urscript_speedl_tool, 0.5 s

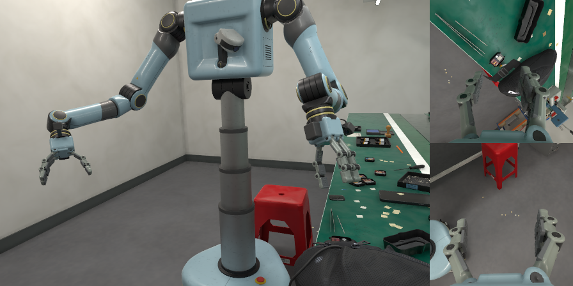R -462 261 850, 35 67 -65, -88 0 -48, 104. L 261 233 624, 9 89 -46, 46 -44 -77, 62. Camera 354, -1 20 98, 100 5 0

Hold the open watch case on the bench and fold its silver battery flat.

speedl(in_tool([0.000, 0.000, 0.000, 0.00, 0.00, 0.00]), a=5) # right
rq_move(0) # right
speedl(in_tool([-0.019, 0.004, 0.062, 0.13, 0.01, -0.68]), a=5) # left
rq_move(102) # left
